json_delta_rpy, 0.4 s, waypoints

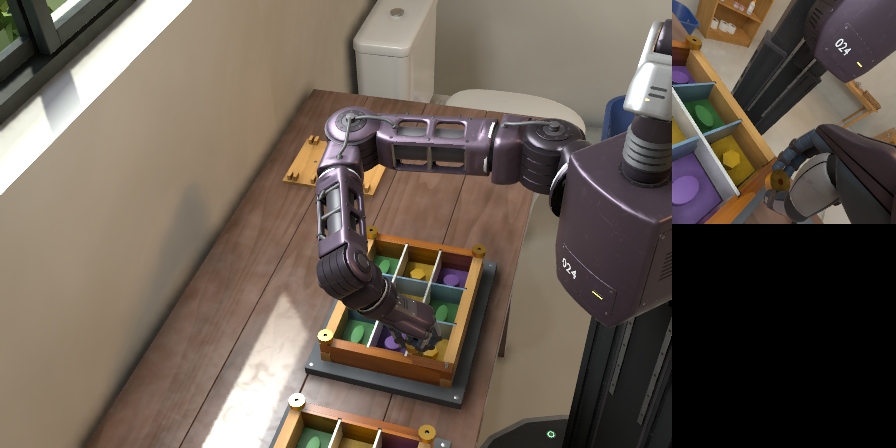R 346 -108 115, 0 0 -100, -88 48 0, 18, tips 13 24 104, 20 53 105, 6 55 105, -8 35 48, -18 35 43. Base. Camera 737 564 1076, -28 -69 -67, -89 44 -7

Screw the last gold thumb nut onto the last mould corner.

{"arm": {"position": {"x": -39.4, "y": 29.8, "z": -9.5}, "rotation": {"roll": 0.1, "pitch": -0.2, "yaw": 21.8}, "grip": 0.03, "thumb": {"thumb_x": 0.7, "thumb_y": 16.4, "thumb_z": -5.8}, "index": {"index_x": -0.9, "index_y": -8.5, "index_z": -3.2}, "middle": {"middle_x": -0.6, "middle_y": -9.1, "middle_z": -3.3}, "ring": {"ring_x": -0.1, "ring_y": -0.4, "ring_z": 0.6}, "little": {"little_x": 0.6, "little_y": -0.8, "little_z": 0.6}}}
